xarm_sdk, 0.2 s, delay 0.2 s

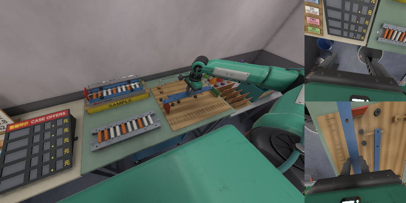R 475 -435 990, 0 0 -100, 100 -1 0, 27. L 352 413 1173, 0 0 -100, 0 -100 0, 110. Base. Head -22 50. Camera 124 -29 1476, 60 -24 -77, -37 -93 0
right.set_servo_cartesian([474.9, -434.9, 990.0, -179.8, 0.3, 89.3])
right.set_gripper_position(209)
left.set_servo_cartesian([352.1, 412.5, 1173.3, 180.0, 0.1, 0.1])
left.set_gripper_position(850)
base.move(0.0, 0.0, 0.0)
head.move(-22.0, 49.9)

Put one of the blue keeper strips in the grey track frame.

right.set_servo_cartesian([480.9, -337.6, 964.0, -179.7, 0.1, 89.3])
right.set_gripper_position(137)
left.set_servo_cartesian([352.1, 412.7, 1173.2, 179.9, 0.1, 0.0])
base.move(0.0, 0.1, 0.0)
head.move(-21.9, 49.9)
